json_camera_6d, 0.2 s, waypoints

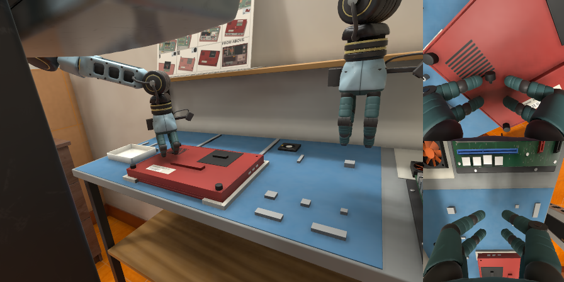R 272 -11 423, 11 95 30, -57 31 -76, 26, tips 19 -21 131, 19 21 131, -19 21 131, -19 -21 131. L -129 46 701, 11 95 30, 31 25 -92, 28, tips 19 22 109, 19 -22 109, -19 -22 109, -19 22 109. Base. Camera 1073, -11 -95 -30
{"right": {"position": [0.272, -0.011, 0.423], "rotation": [0.814, 0.088, -0.575, -0.570, 0.311, -0.760], "gripper": 0.026, "thumb": [0.019, -0.021, 0.131], "index": [0.019, 0.021, 0.131], "middle": [-0.019, 0.021, 0.131], "ring": [-0.019, -0.021, 0.131]}, "left": {"position": [-0.129, 0.046, 0.701], "rotation": [0.946, -0.188, 0.265, 0.307, 0.251, -0.918], "gripper": 0.028, "thumb": [0.019, 0.022, 0.109], "index": [0.019, -0.022, 0.109], "middle": [-0.019, -0.022, 0.109], "ring": [-0.019, 0.022, 0.109]}, "base": [0.000, 0.000, 0.000]}

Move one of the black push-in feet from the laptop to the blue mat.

{"right": {"position": [0.272, -0.011, 0.424], "rotation": [0.814, 0.088, -0.574, -0.571, 0.310, -0.761], "gripper": 0.026, "thumb": [0.019, -0.021, 0.131], "index": [0.019, 0.021, 0.131], "middle": [-0.019, 0.021, 0.131], "ring": [-0.019, -0.021, 0.131]}, "left": {"position": [-0.131, 0.031, 0.697], "rotation": [0.946, -0.187, 0.266, 0.307, 0.251, -0.918], "gripper": 0.028, "thumb": [0.019, 0.022, 0.109], "index": [0.019, -0.023, 0.109], "middle": [-0.019, -0.022, 0.109], "ring": [-0.019, 0.022, 0.109]}, "base": [0.000, 0.000, 0.000]}
